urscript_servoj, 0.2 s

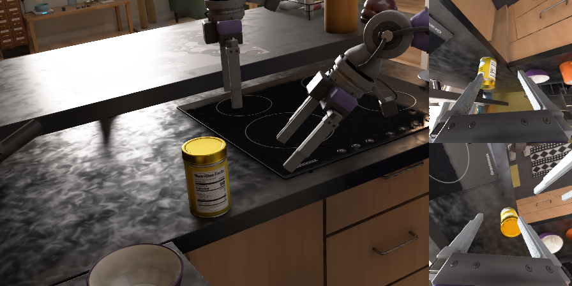R joints 25 10 77 3 83 -4, 426 -373 205, 0 0 -100, 35 94 0, 80. L joints -46 4 102 -16 45 25, 413 -221 144, 53 -36 -76, 46 88 -9, 80. Torso joints 284. Camera 882 464 546, -40 -82 -42, -88 48 -9
servoj([0.4299, 0.1774, 1.3434, 0.0543, 1.4451, -0.0747]) # right
rq_move(0) # right
servoj([-0.7983, 0.0748, 1.7867, -0.2870, 0.7933, 0.4386]) # left
rq_move(0) # left
set_torso([0.284])

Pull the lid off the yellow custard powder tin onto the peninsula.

servoj([0.3912, 0.1979, 1.3676, 0.0491, 1.4431, 0.0254]) # right
servoj([-0.8115, 0.1196, 1.9218, -0.3043, 0.6708, 0.3833]) # left
